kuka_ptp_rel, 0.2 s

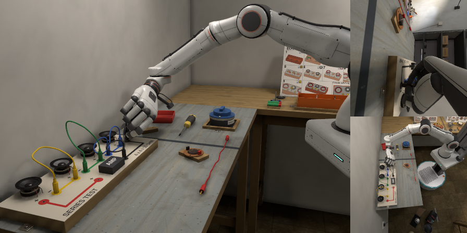R joints 32 63 61 -87 -96 27, 778 -176 852, 71 29 -64, -31 95 8, 0, tips 24 53 154, 27 79 155, 9 62 101, -14 57 90, -30 56 81. Torso joints 504. Base. Camera 641 865 1232, -4 -96 -29, -100 4 -2

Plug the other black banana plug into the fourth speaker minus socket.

SET_thumb({thumb_x 1.1, thumb_y 0.3, thumb_z 0.3})
SET_middle({middle_x 0.0, middle_y 0.1, middle_z -2.4})
SET_ring({ring_x 0.1, ring_y -0.2, ring_z -3.5})
SET_little({little_x 0.5, little_y 1.1, little_z -3.1})
